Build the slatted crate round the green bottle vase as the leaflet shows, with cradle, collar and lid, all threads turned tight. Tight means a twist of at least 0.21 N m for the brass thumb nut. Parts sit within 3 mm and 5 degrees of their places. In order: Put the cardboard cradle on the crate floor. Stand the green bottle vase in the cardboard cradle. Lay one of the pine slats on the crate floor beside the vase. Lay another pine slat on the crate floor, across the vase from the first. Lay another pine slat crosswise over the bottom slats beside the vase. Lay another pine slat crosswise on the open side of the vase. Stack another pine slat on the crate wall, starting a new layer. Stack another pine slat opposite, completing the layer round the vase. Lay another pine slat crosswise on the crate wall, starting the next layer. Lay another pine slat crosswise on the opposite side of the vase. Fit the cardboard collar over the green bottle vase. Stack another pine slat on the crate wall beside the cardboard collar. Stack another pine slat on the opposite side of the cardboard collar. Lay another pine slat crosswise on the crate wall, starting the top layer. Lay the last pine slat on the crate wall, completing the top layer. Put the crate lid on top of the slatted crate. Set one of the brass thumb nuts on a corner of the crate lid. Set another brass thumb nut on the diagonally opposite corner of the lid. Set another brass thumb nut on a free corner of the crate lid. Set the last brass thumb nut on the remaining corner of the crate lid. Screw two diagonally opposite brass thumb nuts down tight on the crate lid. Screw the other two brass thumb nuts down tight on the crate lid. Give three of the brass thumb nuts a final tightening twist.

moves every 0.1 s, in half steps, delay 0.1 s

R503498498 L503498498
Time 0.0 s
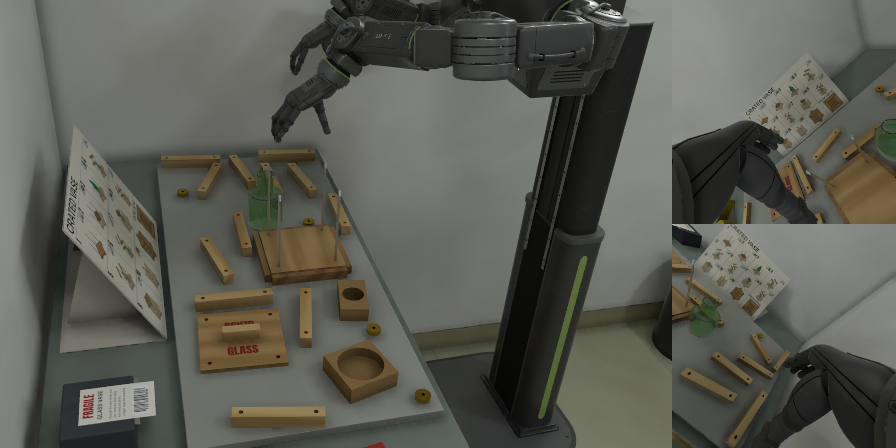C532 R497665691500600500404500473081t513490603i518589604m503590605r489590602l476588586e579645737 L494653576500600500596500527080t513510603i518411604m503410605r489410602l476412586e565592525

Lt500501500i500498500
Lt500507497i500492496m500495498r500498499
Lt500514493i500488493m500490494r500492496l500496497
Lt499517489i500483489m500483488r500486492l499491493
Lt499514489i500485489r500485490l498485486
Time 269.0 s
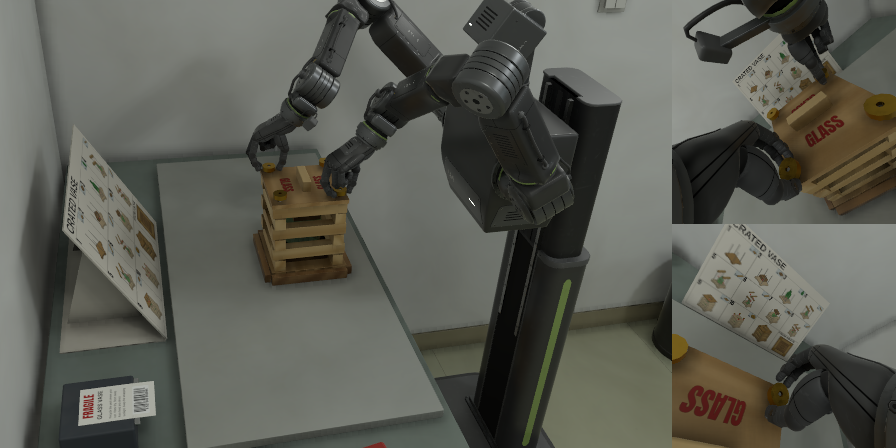C532 R476683597501600501401501485031t513518604i520561605m506561605r492534548l481534543e523617670 L514684576500600500597500524021t513478604i520444605m505445605r491466554l482467549e570605522

R501496502498346501500r500500505l501499504 L503500501500638500500t501489497l501500498
R499496503497346502500 L503498501501642502500i499507498m499507497r500500498l501500498
R498496504496346501500r500499503 L503498501501642502500r500500498
R498496504494344502500r499500502l500500501 L503498501502644503500r500500498l500500498
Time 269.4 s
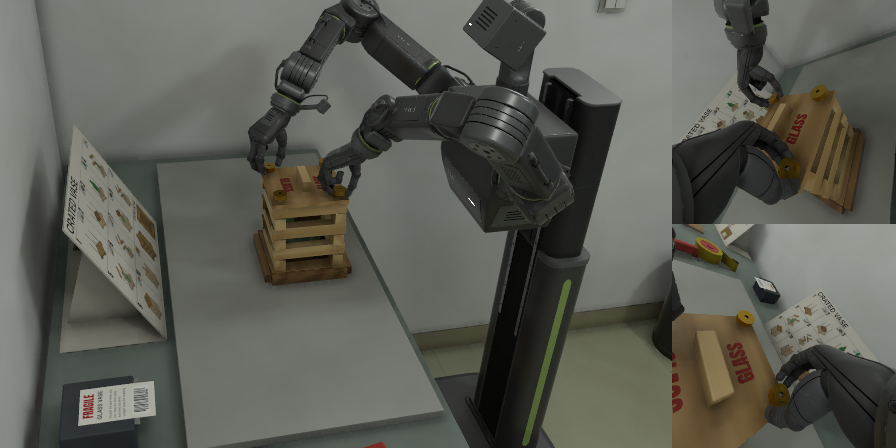C532 R476683597501600503444503417032t513517604i520562605m506562605r492534553l482533547e518632684 L514684576502600499587498451020t512478604i520444605m505445605r492467551l483467547e570618502

R499496503494344499500l500500501e448596477 L502498499504644502500
R501498502493344497500r500500502l500500501e447572444 L502498499504646502500m501506498r500500498l500500498e442622465
R503500501493350497500l500500501 L502498499503646501500
R504502499493388497500r500500501l500500501 L503498501503646501500
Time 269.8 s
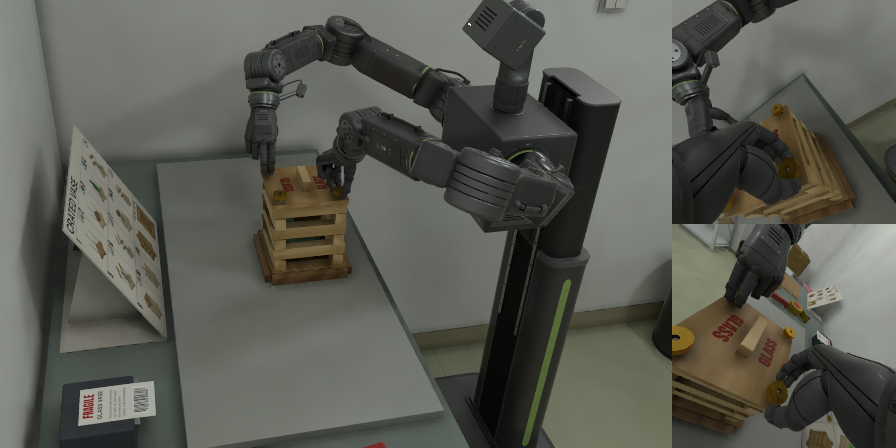C532 R476683598499600503522503403032t513517604i520562605m506562605r492534555l482533548e511645679 L513684576501600498530498404020t513478604i520444605m505446605r492467549l482467544e563637495

R505504497l500500502 L504498499504640499500r500499499l500499499e417570542
R505504497 L504498499504604499500
R506502498499490498500
hold
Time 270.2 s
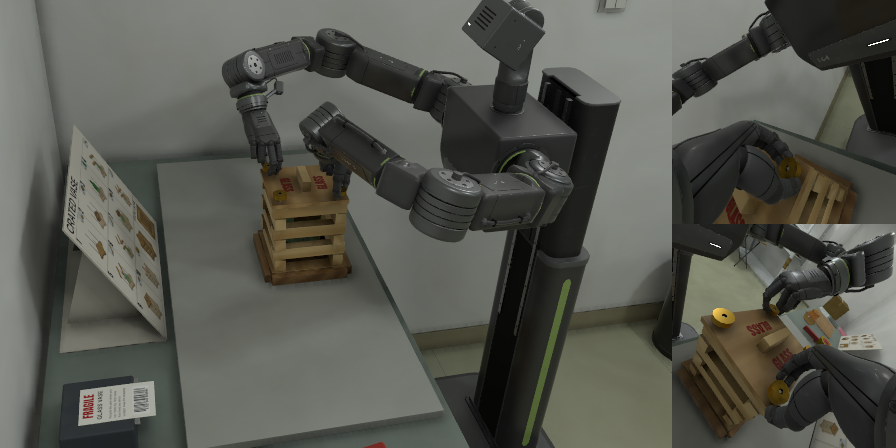C532 R476684598500600500549500413032t513517604i520562605m506562605r492534555l482533550e508648674 L513684576500600500469500405020t513478604i520444605m506446605r492466548l482466544e553646500

Lr499499499l500499499
L504498499500504500500
hold
hold
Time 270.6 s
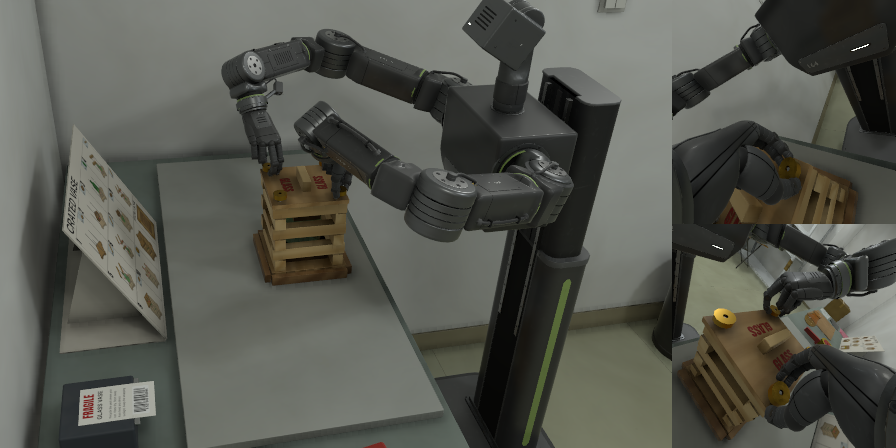C532 R476684597500600500549500413032t513517604i520562605m506562605r492534555l482533550e508648674 L514684576501600500465500406020t513478604i520444605m506446605r491465547l482465543e552646500

Lt500489497r500499499
Rt500502500i500497500m500497500 Lt500492498i500505498m500504498
Rt500505500i500495500m500495500 L502498499498496501500t500497500i500502500m500501500r500499500
R503498501501502502500i500495500m500495500 L502498499498492501500t501500500i500499500m500499500r500501501
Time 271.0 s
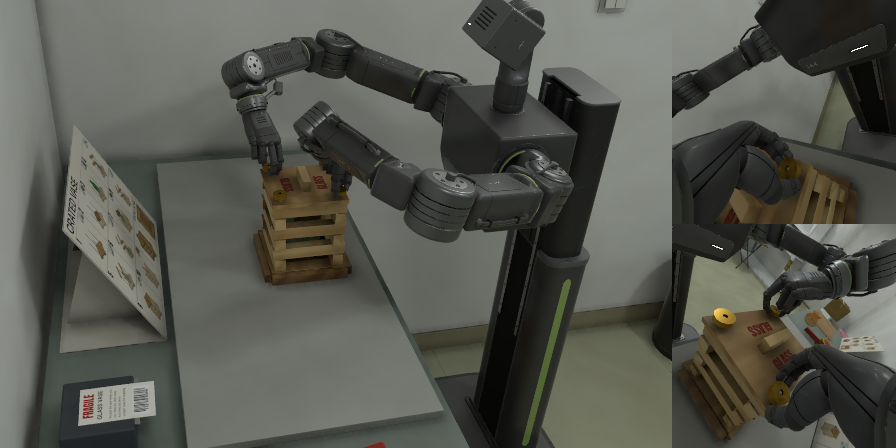C532 R476684597500600500549500413027t513519604i520559605m506559605r492534555l482533550e508648674 L514684576501600500465500406021t512478604i520444605m506445605r491464547l482465543e552646500

Rt500504500i500494500m500494500 L502496499500484500500t500501500i500498500m500499500
R502498499501506502500t500499500i500494500m500494500 L503494501500470500500t500502500i500498500m500498500
R502500499500514500500t500501500i499499500m500498500 L503492501500436500500t500502500i500498500m500498500e540474473
R503500501500530500500t500507498i499498499m499497498r500500499l500500499e510488518 L502492499498402501500t500503500i500497500m500497500e560454464
